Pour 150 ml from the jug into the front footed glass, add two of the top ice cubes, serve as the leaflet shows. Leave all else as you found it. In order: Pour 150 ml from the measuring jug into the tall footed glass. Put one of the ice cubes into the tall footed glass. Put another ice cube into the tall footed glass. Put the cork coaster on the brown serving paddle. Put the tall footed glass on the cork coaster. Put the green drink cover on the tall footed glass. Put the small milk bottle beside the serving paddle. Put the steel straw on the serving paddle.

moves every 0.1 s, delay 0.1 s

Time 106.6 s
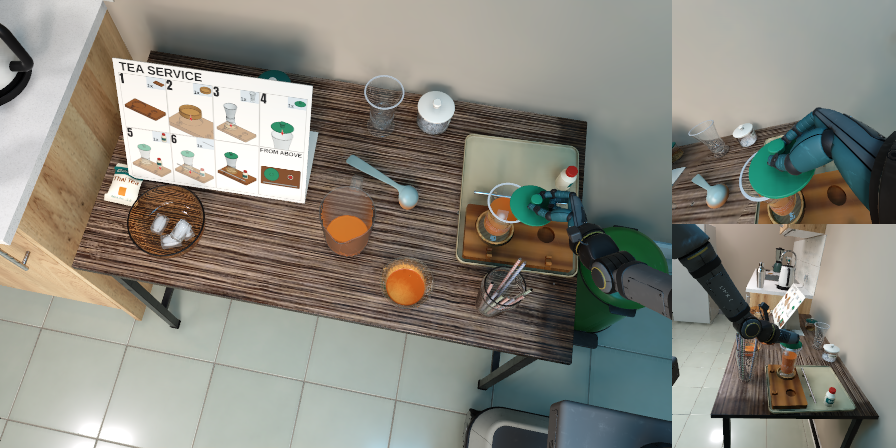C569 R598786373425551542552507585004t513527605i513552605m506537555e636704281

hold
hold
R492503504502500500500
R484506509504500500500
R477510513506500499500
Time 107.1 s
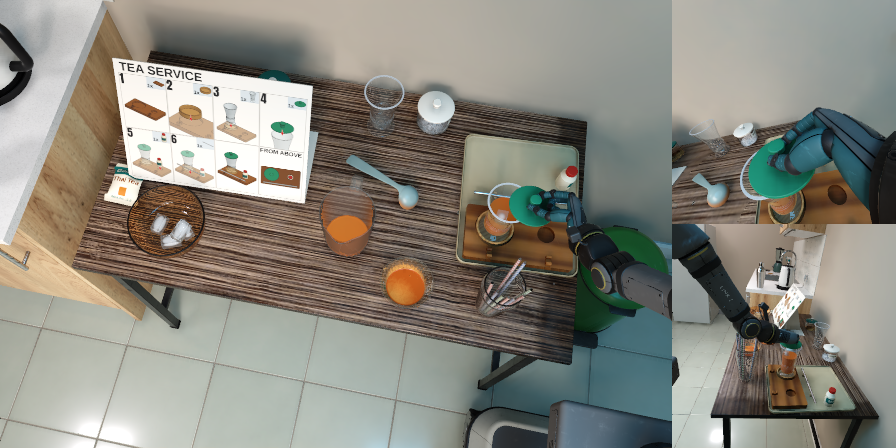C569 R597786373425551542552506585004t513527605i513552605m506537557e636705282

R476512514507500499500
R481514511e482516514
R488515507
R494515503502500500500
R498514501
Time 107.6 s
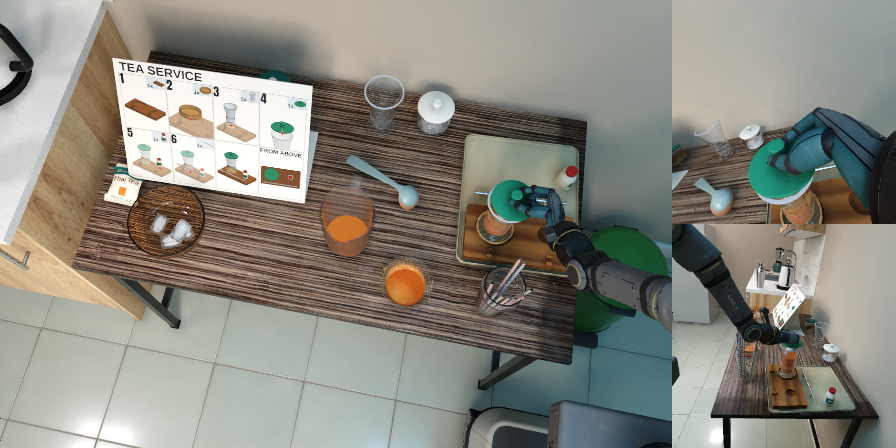C569 R589791378426549545552500585004t513527605i513552605m506537557e630710288

R501510500
R501506500
hold
hold
hold
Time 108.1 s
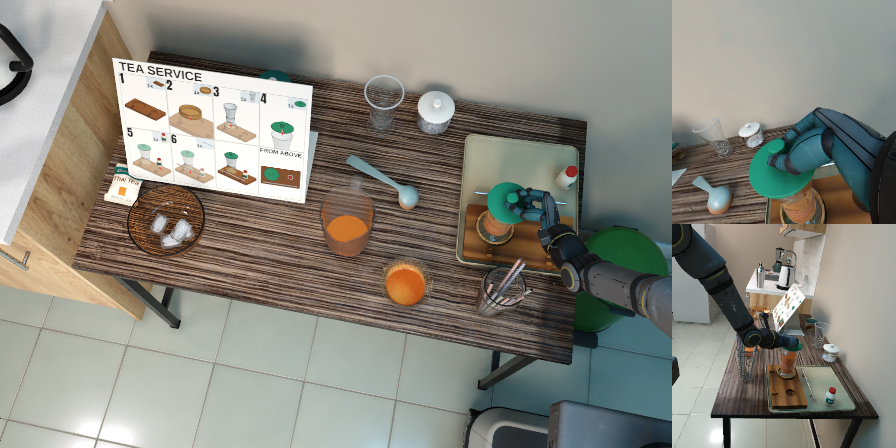C569 R589795378426549546552499585004t513527605i513552605m506537557e629712289

Rt500502499i500498499
Rt500500501i500500501
Rt500499500i500501500
Rt500498500i500502500
Rt500498499i500502499
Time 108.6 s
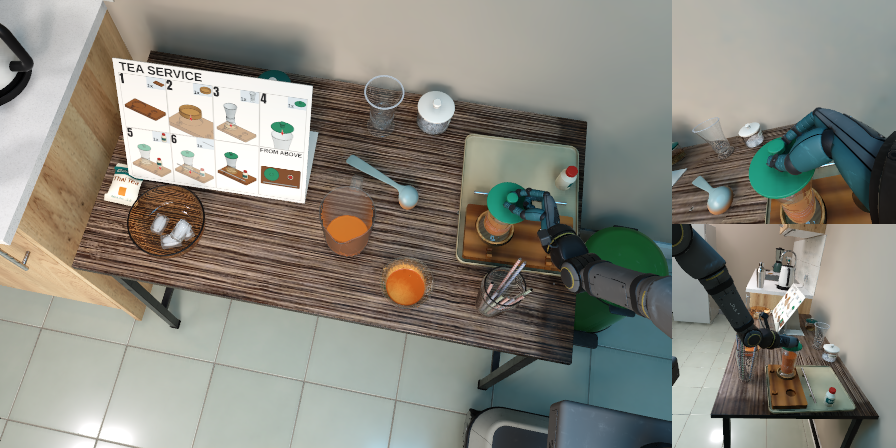C569 R589795378426549546552499585006t513526605i513553606m506537557e629712289

Rt500497500i500503500
Rt500492500i500508500m500500502
Rt500492500
Rm500501503
Rm500500504
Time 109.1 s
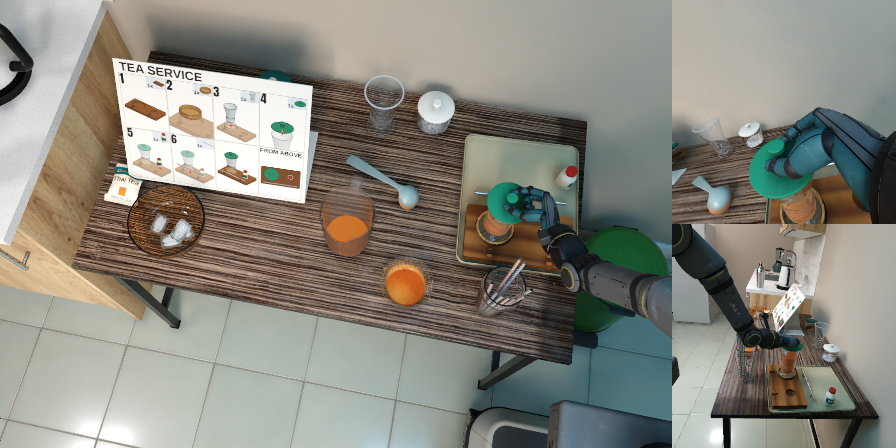C569 R589795378426549546552499585017t513518605i513560605m506537559e629712289

Rt500499500
hold
hold
hold
R508495496
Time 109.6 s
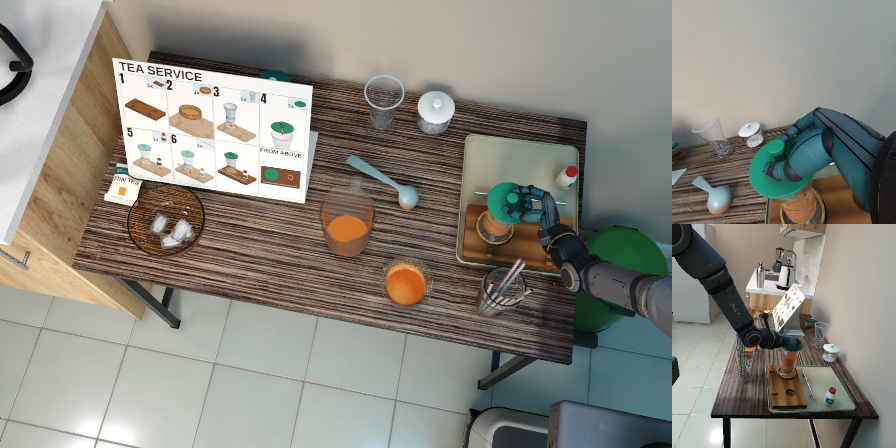C569 R589795378426549546552499585020t513517605i513561605m506537562e629712289

R516491492t500498500i500502500
R528488488500502500500t500493500i500508500
R537488489499504499500t500490500i500511500
R547496496499508499500
R554507505498513498500
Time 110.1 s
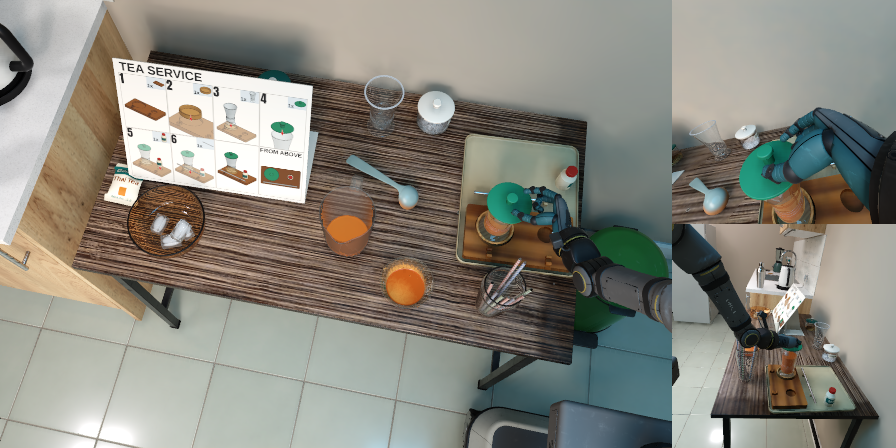C569 R597792375427549548554499584031t513510605i513570606m506537562e633708286

R558519515498516498500
R558527521498518498500
R556532526498519498500
R553536529498519498500
R549539531498519498500
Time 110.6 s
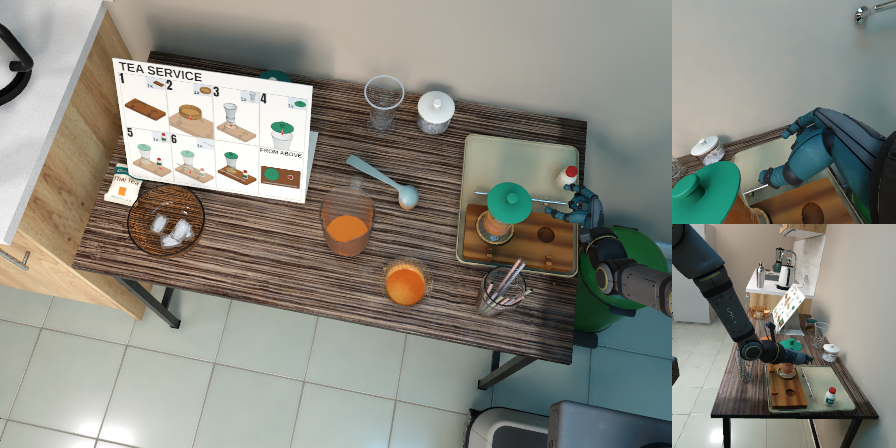C569 R618799381439552560570500571035t513507605i513573605m506537562e636713292

R546542531498519498500
R539542530498518499500e490542526
R533540528498516499500
R523533523498512499500
R517525518499509499500
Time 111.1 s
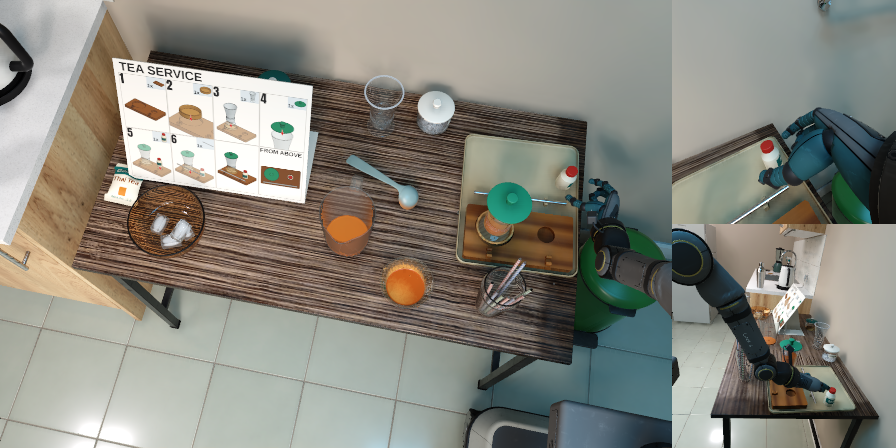C569 R634815393455555571584500554035t513507605i513573605m506537562e633728301

R510516511
hold
R502503502500502500500
hold
hold
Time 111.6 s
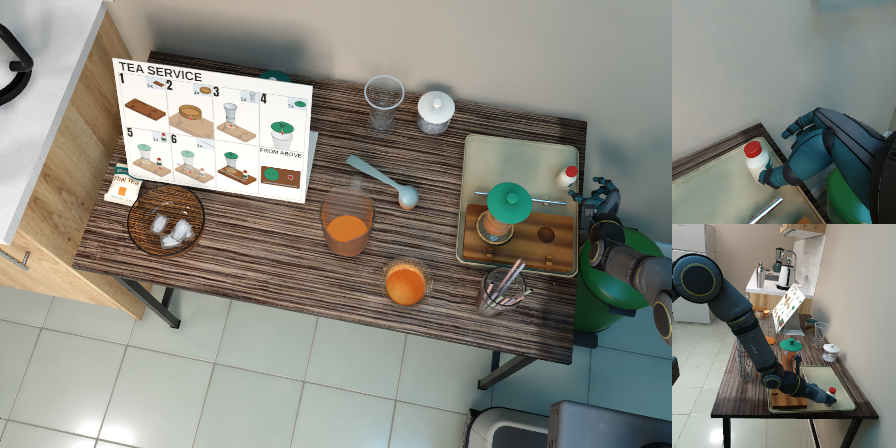C569 R638820396460556573588500548035t513507605i513573605m506537562e632733303

R501500500
hold
hold
hold
R498504505
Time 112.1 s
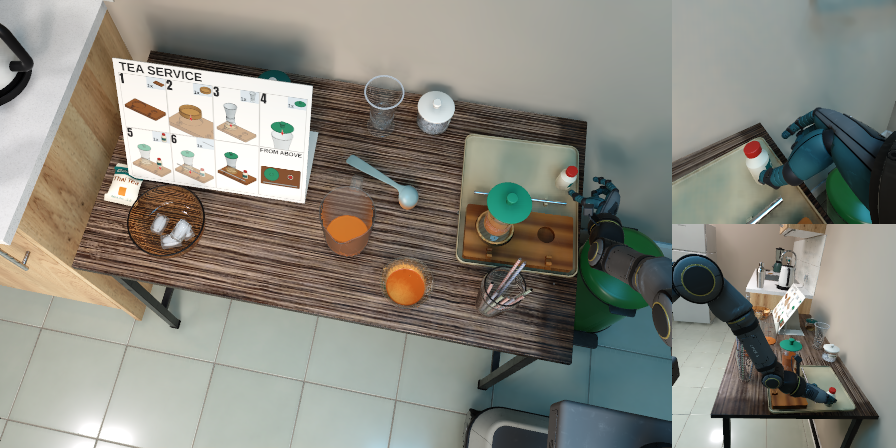C569 R638820397460556573588500548035t513507605i513573605m506537562e632733303

R494508511
R492512515
R491513517
R491513516
R491512516
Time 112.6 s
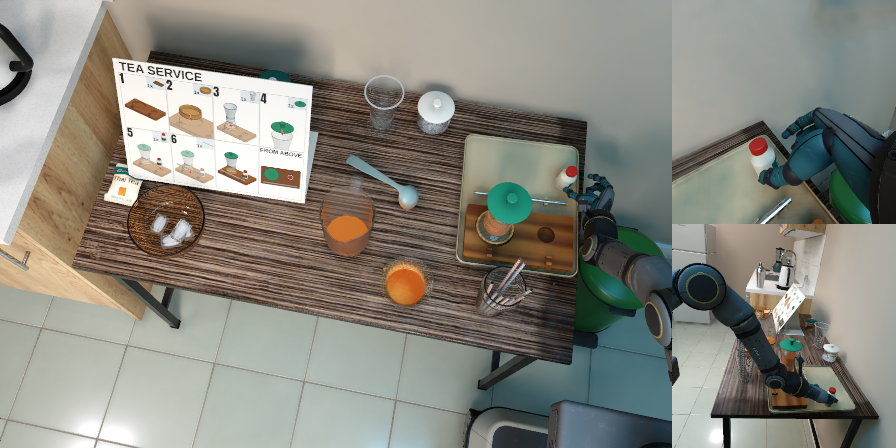C569 R636824401460556573588500548035t513507605i513573605m506537562e631739305

R492511514
R493509513
R495507508
hold
R499501502
